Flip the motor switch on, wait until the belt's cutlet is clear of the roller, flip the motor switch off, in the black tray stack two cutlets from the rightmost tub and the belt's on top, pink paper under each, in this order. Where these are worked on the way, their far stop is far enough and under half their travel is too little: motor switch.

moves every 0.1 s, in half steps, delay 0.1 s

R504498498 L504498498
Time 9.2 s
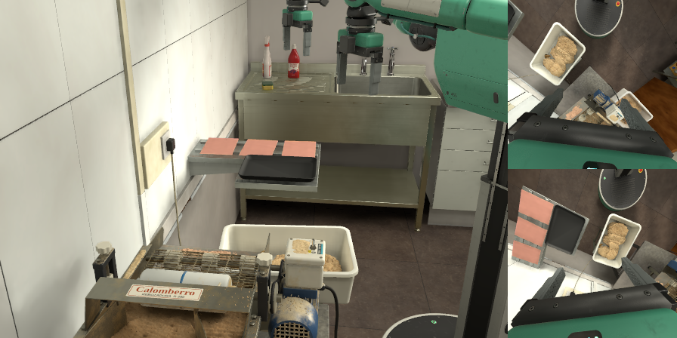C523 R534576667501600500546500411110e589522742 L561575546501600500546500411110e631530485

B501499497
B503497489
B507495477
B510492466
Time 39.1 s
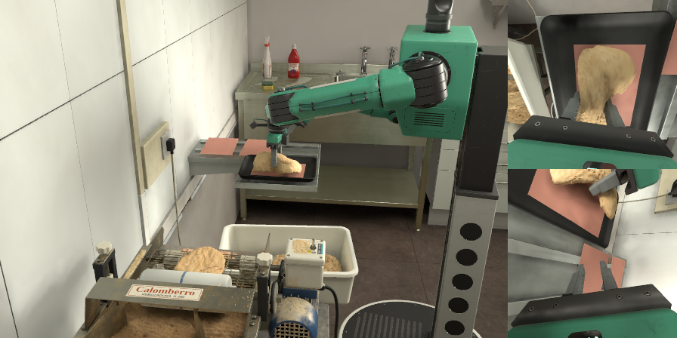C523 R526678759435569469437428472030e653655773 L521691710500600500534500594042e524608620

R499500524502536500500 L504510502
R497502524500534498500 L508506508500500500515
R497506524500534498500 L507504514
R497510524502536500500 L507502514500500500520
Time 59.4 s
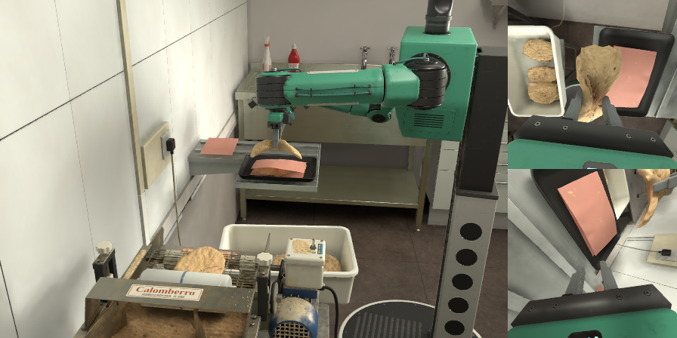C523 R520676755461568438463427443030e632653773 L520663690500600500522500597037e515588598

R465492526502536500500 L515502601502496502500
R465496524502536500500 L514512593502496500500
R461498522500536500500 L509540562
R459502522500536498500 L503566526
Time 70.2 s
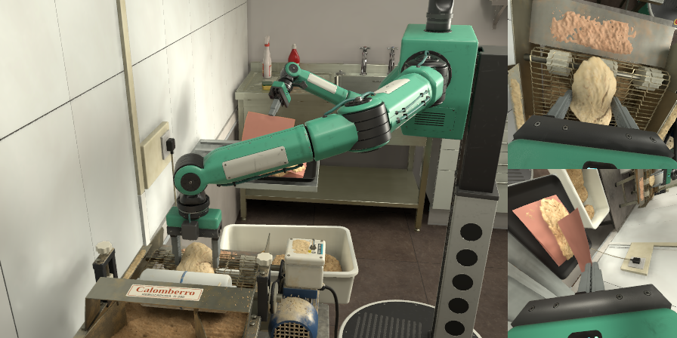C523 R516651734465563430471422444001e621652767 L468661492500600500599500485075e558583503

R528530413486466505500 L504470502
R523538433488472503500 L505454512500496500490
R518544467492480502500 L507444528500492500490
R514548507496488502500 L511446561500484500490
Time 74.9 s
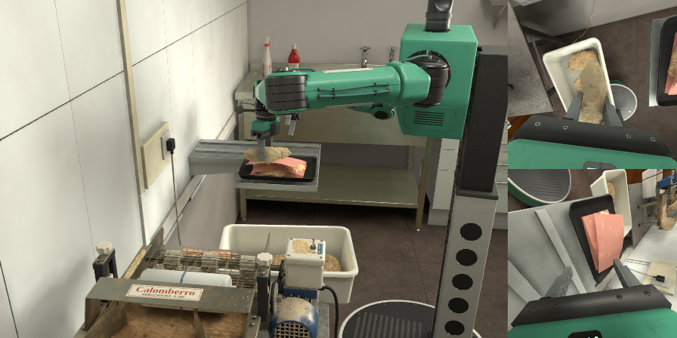C523 R535671758478569431478428435079e637650776 L509656640498600491548509587036e520578554

R541454572502518500500e541476528 L519504601494492502500e479506619
R533462562502516498500 L517504601492492504500
R524470545502512500500 L519502601494492504500
R517484525502508500500 L522506599494494502500
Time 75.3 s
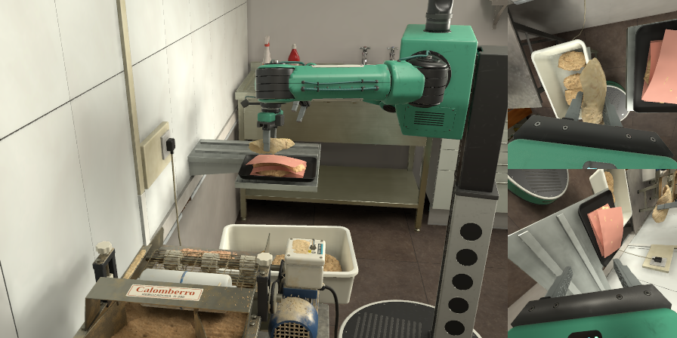C523 R544661775468570436469429437079e648644782 L513657663497599485542515589036e515578580

R508490508 L520502599494494502500
L520502599492492504500
L520502599494492504500
L520502599494492504500
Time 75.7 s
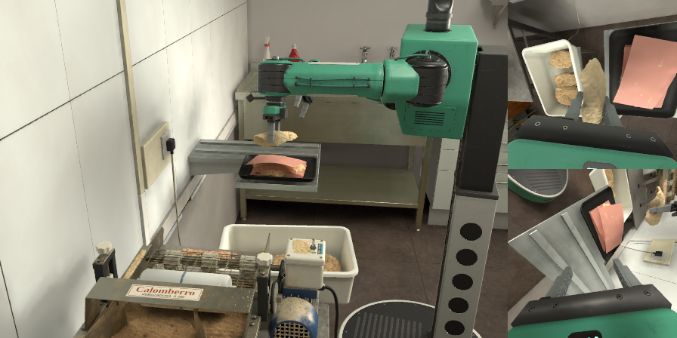C523 R546660778466571438467429438079e650643784 L517658685496598479537521590036e516581606

L520502599494492502500
L520504599494492502500
L520508597494494504500
L518518591494494504500
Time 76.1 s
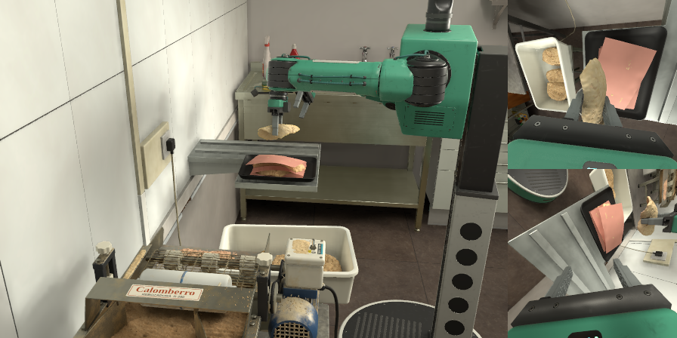C523 R546660778466571438467429438079e650643784 L521659708496596473531527591036e525585631

L513542561496496504500
L507568528498498502500
L500576504
L498570496
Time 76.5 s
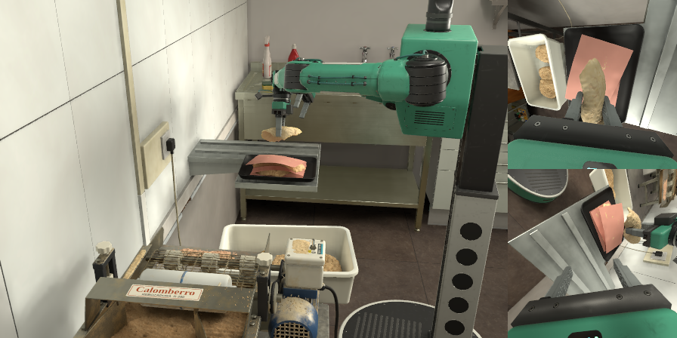C523 R546660779466571438467429438079e650643784 L524669723496595469527531591036e537592649

L500558494
L502546496
L502534498
L500524496
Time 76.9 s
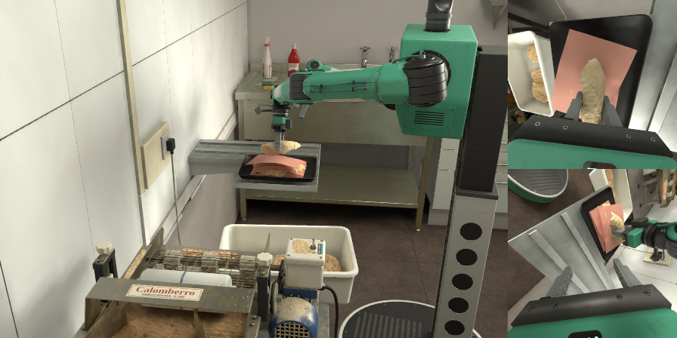C523 R545660778466571438467429438079e650643784 L524682722496595469527531591036e541601651

L499512488504500500500
L497500482508500500522
R502496496 L495494480514500499500
L497496484520500497538
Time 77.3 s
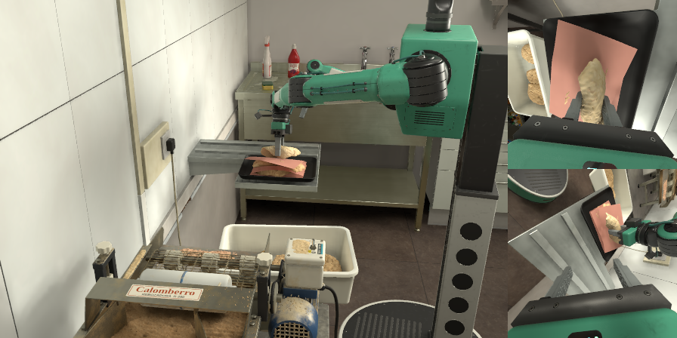C523 R546660779466571438467429438079e650643784 L523686721496596471527529592040e539602649

L499498486522500497500
L501500488520500497518
L500502490516500497500
L498502490512500499514
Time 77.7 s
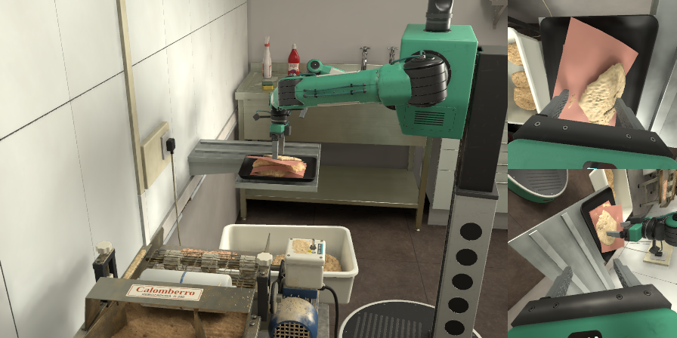C523 R546660778466571438467429438079e650643784 L523686718498599486528514595096e531601637

L498500492508500498500
hold
L502498496
hold
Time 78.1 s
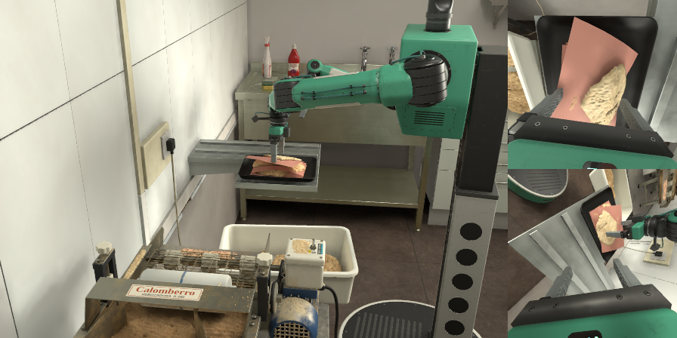C523 R546660778466571438467429438079e650643784 L522687717499600492528508596110e528601632

hold
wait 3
R500496494 L500498496
hold
hold
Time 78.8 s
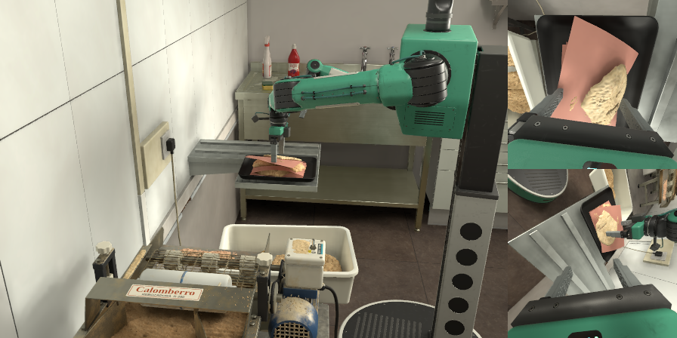C523 R546660778466571438467429438079e650643784 L522687717499600492528508596110e528601632

L502498496
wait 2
L504498498498504502500
L506498500496508504500
R502498498 L510498504492512506500
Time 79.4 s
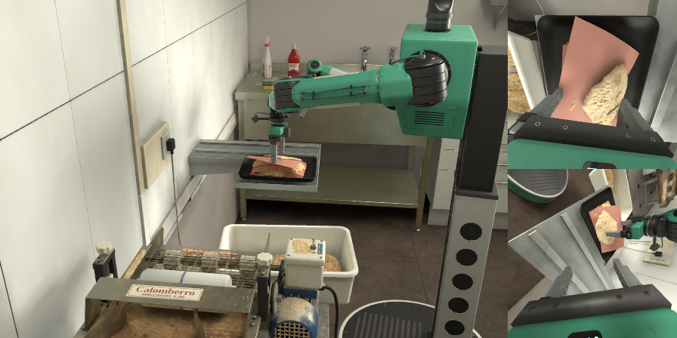C523 R546659778466571438467429438079e650643784 L522687717498600492529509595110e528601633

L514500507488518507500
L518500509486524509500
L518500511483526511500
L518500511481528511500
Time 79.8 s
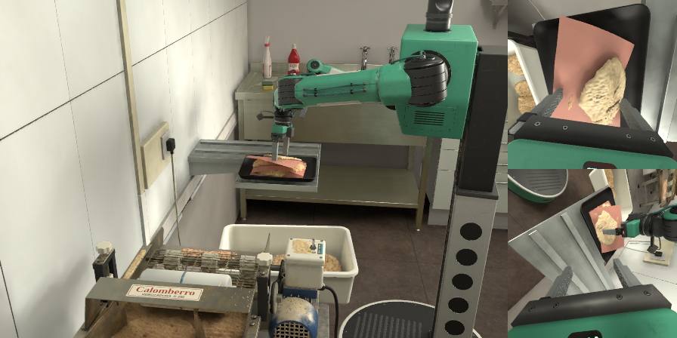C523 R546660778466571438467429438079e650643784 L525687719492598484541518590110e532600639

L520502511484528509500
L520500511484526509500
L516500509483524511500
L514502507488520509500
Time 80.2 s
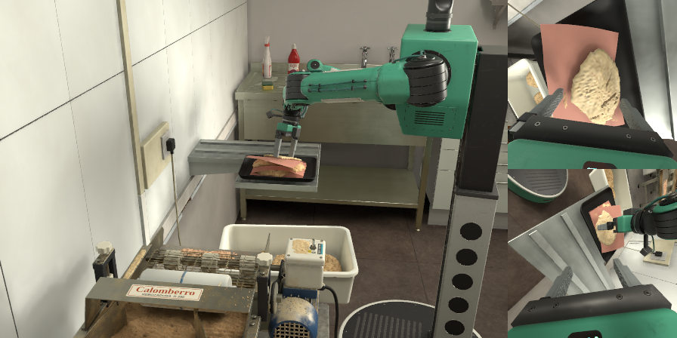C523 R546660778466571438467429438079e650643784 L528688722480594474556533576110e539600649

L508506502492514506500
L502512496496508502500e514524507
L498514492e506530496
L494516490
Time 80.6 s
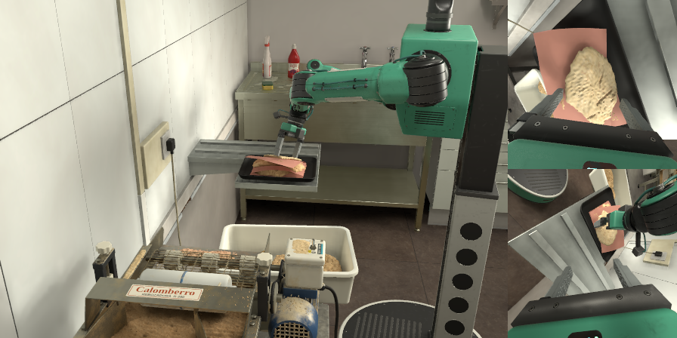C523 R546660778466571438467429438079e650643784 L530689723472591470563541566110e543602653

L496512492
L500506494
hold
hold
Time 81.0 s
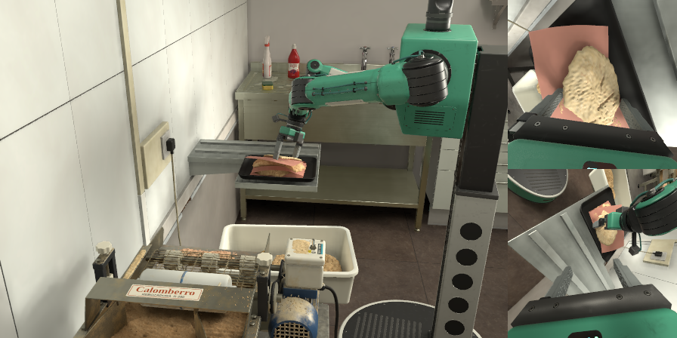C523 R546660778466571438467429438079e650643783 L529692722472591470563541567110e543605652

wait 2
L500496496
L496496494500500502493
L496494492500500500500
L496492492502500498490
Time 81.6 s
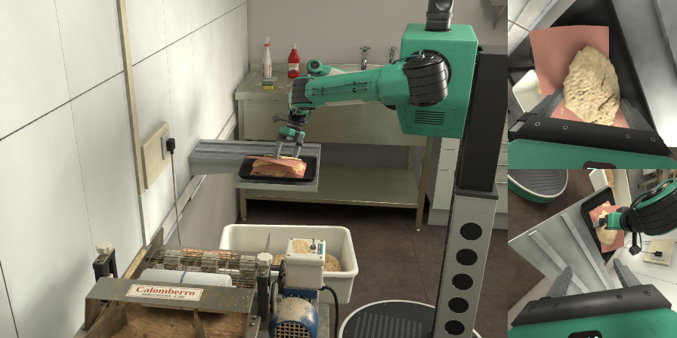C523 R546660778466571438467429438079e650643784 L528692722472591470562541567106e543604652

L496492492504500496500
L496492492508500494492
L498490494510500490500
L496486494513500489495
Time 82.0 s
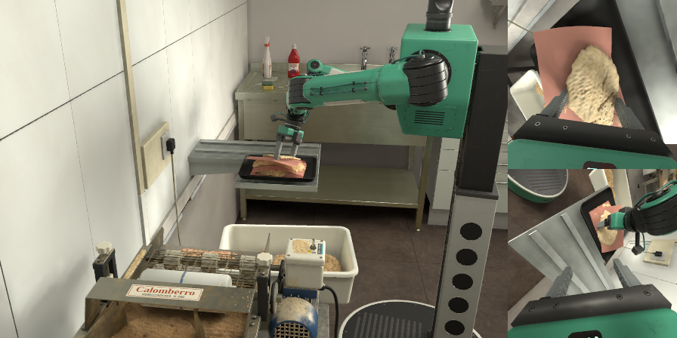C523 R546660778466571438467429438079e650643784 L528691721475593473564537568088e539603649

L498486494515500487500
L498488492513500489493
L500492494513500489500
L502494498510500490500
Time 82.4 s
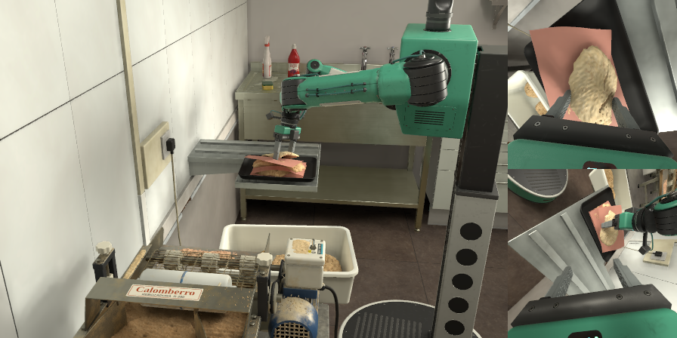C523 R546660778466571438467429438079e650643784 L527689720483597482566524571076e534602641

L502494498506500494500
hold
hold
L502498498
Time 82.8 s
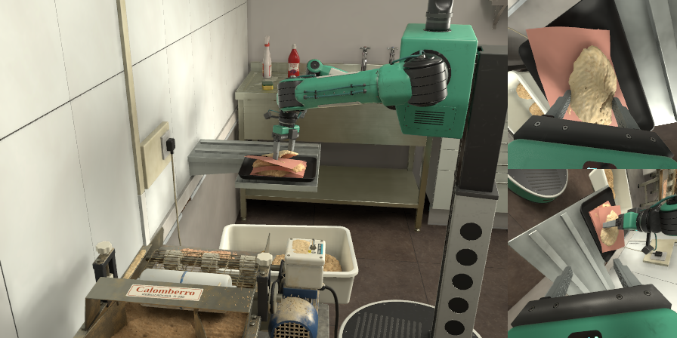C523 R546660778466571438467429438079e650643784 L527688720488598487567517572076e532602638

L502498498500500500495
L502494496504500502500
L502490496510498504500
L500484494516496505500
L498480490520494507500
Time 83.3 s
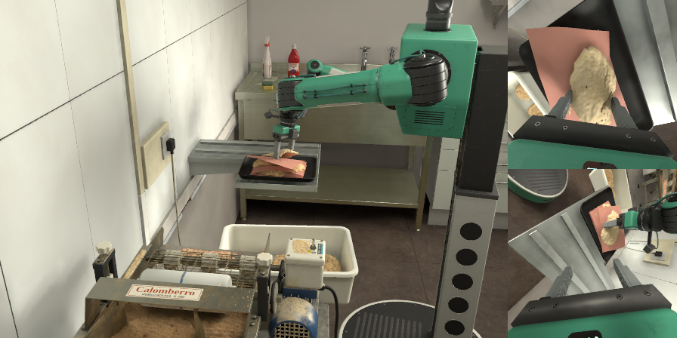C523 R546660778466571438467429438079e650643784 L527688720487599490567516573072e530602636

L495482484518492509500
L495488478512488507500
L497498476506484504500
L497504478502484504500
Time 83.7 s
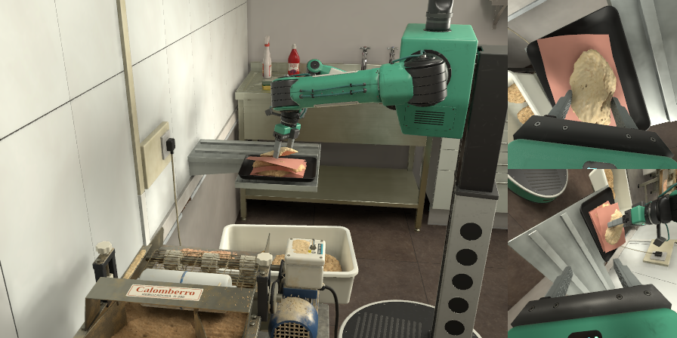C523 R546659778466571438467429438079e650643784 L526685717482598501561511578072e525599628

L497508484500488504500
L498510490498492504500
L500506494498494502500
hold
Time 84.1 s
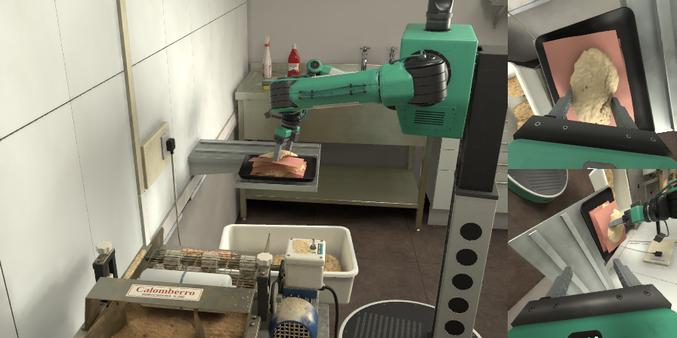C523 R546660778466571438467429438079e650643784 L525687714479598499553512584072e525600627

hold
hold
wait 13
L502498498500500500513
hold
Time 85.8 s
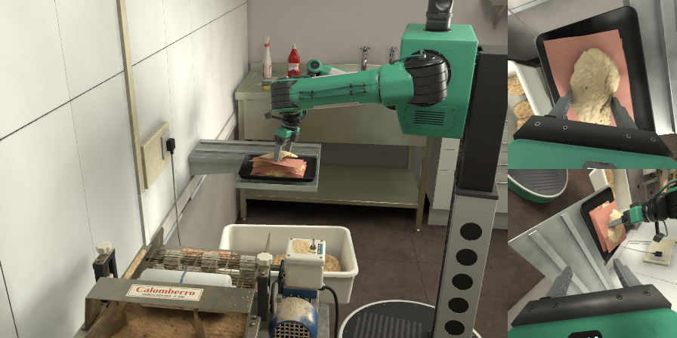C523 R546660778466571438467429438079e650643784 L525687714479598499552512584072e525600627

hold
hold
L502496496502500500513
hold
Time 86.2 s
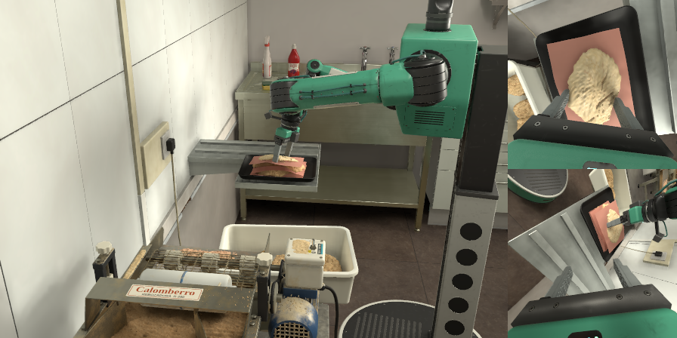C523 R546660778466571438467429438079e650643784 L525687714479598499552512584095e525600627

hold
L500498498
L500498498500500500512
hold
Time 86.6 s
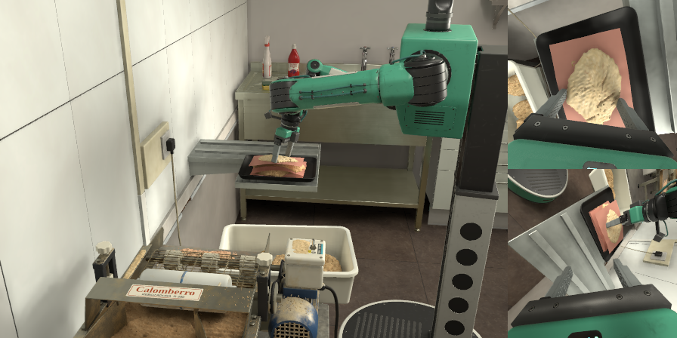C523 R546660778466571438467429438079e650643784 L525687714479598499552512584108e525600627

hold
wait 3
L502486498
L504470496
L508446490
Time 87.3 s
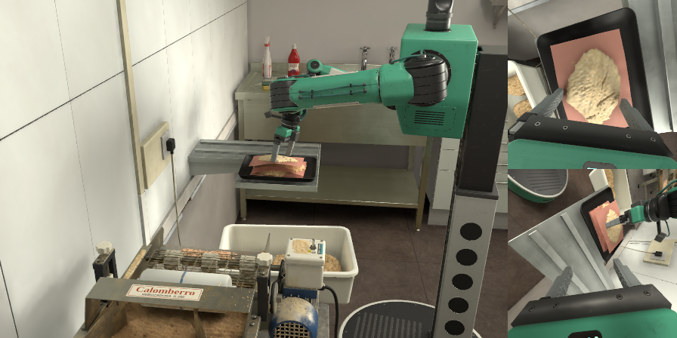C523 R546660778466571438467429438079e650643784 L525685714479598499552512584110e525600627

L511430480500500498500
L514426457500498494500
L519432431500496490500
L522438415501494486500
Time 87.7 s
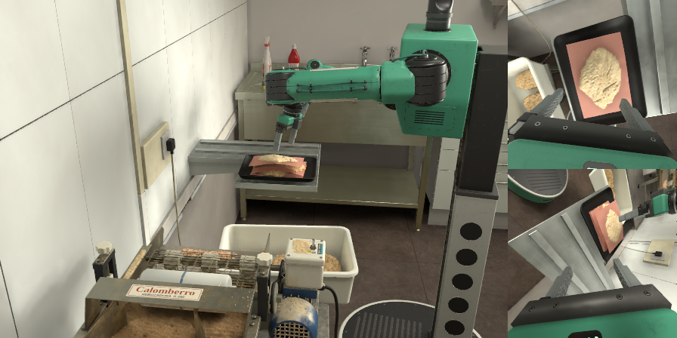C523 R546660778466571438467429438079e650643784 L528671707482598499552510585110e521592621

L524442411501494486500
L524444411501496486500
L524446413501496486500
L524448419501496486500
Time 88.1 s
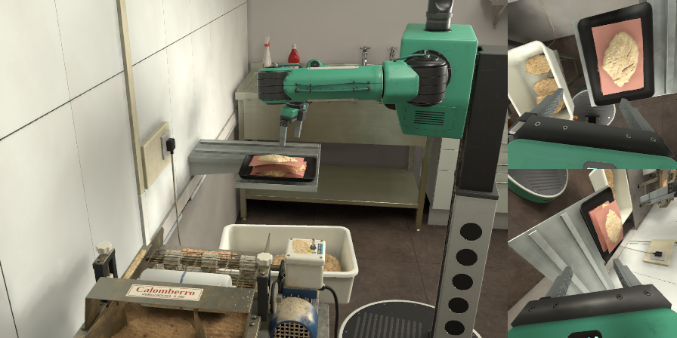C523 R546660778466571438467429438079e650643784 L532658689492600500550504587110e516586602

Re494502500 L521454427499496488500e495476430
L514468447498496492500
L510482466500498494500
L505492484
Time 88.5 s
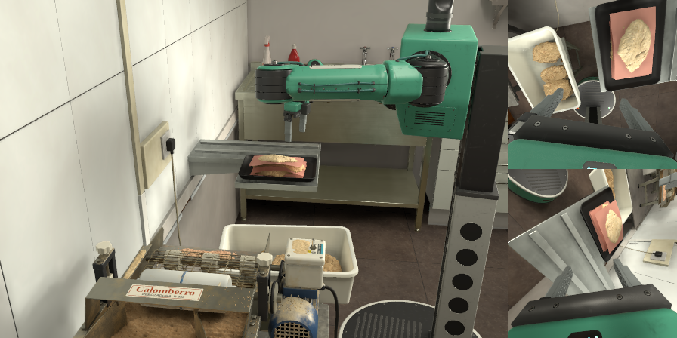C523 R546659778466571438467429438079e650643784 L536650675499600500547501588110e514581587

hold
hold
hold
hold
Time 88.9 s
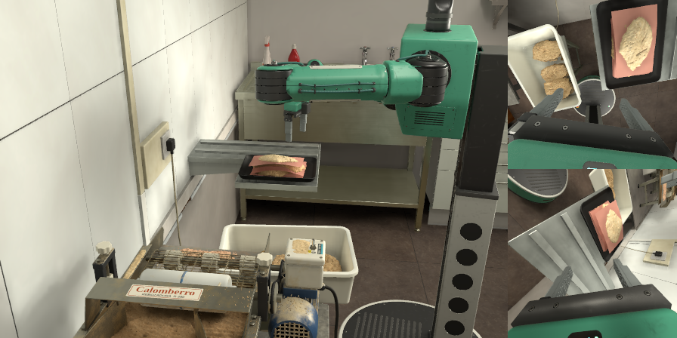C523 R546660778466571438467429438079e650643784 L536649674500600500547500588110e514581584

hold
hold
hold
hold
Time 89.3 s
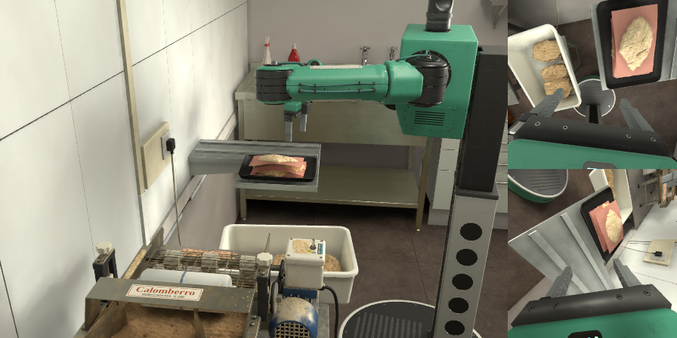C523 R546660778466571438467429438079e650643784 L536649674500600500547500588110e514581584

hold
hold
hold
hold
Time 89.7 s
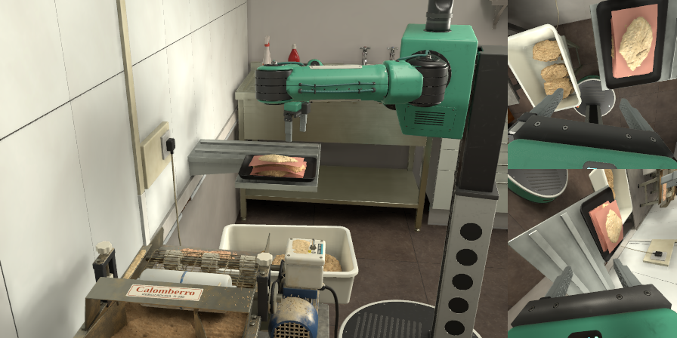C523 R546660778466571438467429438079e650643784 L536649674500600500547500588110e514581584

hold
hold
hold
hold
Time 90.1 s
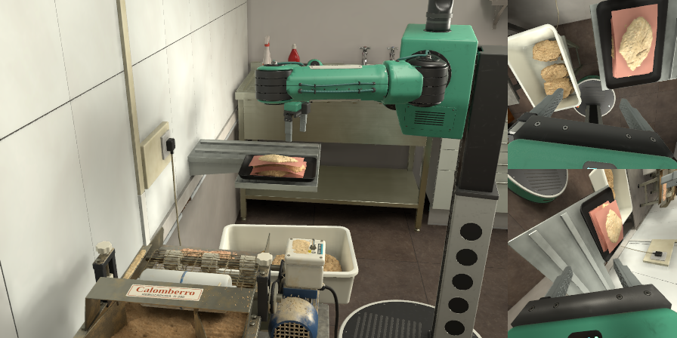C523 R546660778466571438467429438079e650643784 L536649674500600500547500588110e514581584

done
